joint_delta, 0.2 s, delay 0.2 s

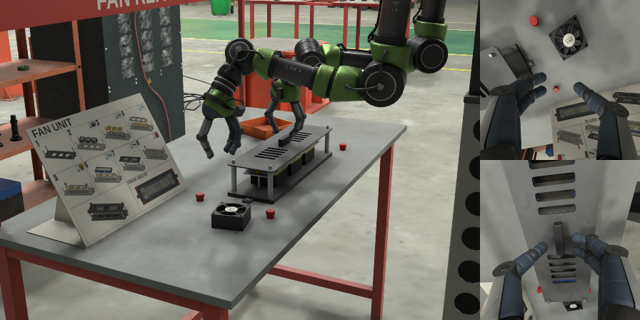R joints -38 -2 100 -26 -67 -138, 447 5 139, 0 -1 -100, -100 1 0, 37, tips 0 -28 145, 12 27 146, -12 26 146. L joints 9 -2 106 -33 -80 -125, 475 343 172, 0 0 -100, 42 91 0, 41, tips 0 30 145, 12 -29 147, -12 -28 146. Torso joints 836. Base. Camera -259 1625 647, 44 -84 -32, -89 -46 -1

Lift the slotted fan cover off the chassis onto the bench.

R500498462494538520499t500500499i500500499m500500500 L503495516500495487501t500500499i500499500m500499500 B500500500
